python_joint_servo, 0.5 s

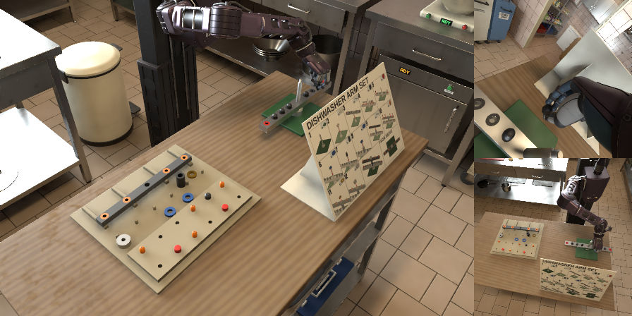R joints 111 25 -117 100 65 -62 88, 572 -44 138, 4 0 -100, 100 -5 4, 9, tips 13 28 104, 20 51 105, 4 48 105, -9 35 47, -18 35 43. Torso joints 671. Base. Camera 938 -1228 913, -36 64 -68, 86 51 1
arm.servo_j([1.939, 0.434, -2.042, 1.739, 1.130, -1.089, 1.533])
arm.gripper.move(0.009)
arm.move_thumb(0.013, 0.028, 0.104)
arm.move_index(0.020, 0.051, 0.105)
arm.move_middle(0.004, 0.048, 0.105)
arm.move_ring(-0.009, 0.035, 0.047)
arm.move_little(-0.018, 0.035, 0.043)
torso.move(0.671)
base.move(0.000, 0.000, 0.000)

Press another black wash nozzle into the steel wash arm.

arm.servo_j([1.898, 0.248, -2.066, 1.794, 1.065, -1.153, 1.790])
arm.gripper.move(0.000)
arm.move_thumb(0.015, 0.047, 0.097)
arm.move_index(0.018, 0.040, 0.101)
arm.move_middle(0.004, 0.039, 0.101)
arm.move_ring(-0.009, 0.036, 0.046)
arm.move_little(-0.018, 0.034, 0.043)
